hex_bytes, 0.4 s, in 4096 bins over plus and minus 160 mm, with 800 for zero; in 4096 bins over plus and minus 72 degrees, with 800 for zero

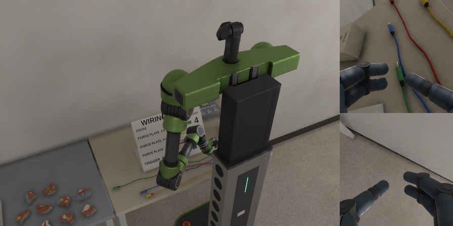R 569 1483 1905, 9 95 30, 53 -30 79, 21, tips 0 -20 146, 12 19 147, -12 19 147. L 242 1437 1354, 61 66 44, 7 51 -86, 22, tips 0 20 129, 12 -19 131, -12 -19 131. Base. Camera 1487, -2 65 76, 100 3 0

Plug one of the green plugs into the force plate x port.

800800800800800800D238008008008008008008008008007BD7F18327D180E7CCD40800800800800800800800800800800800800
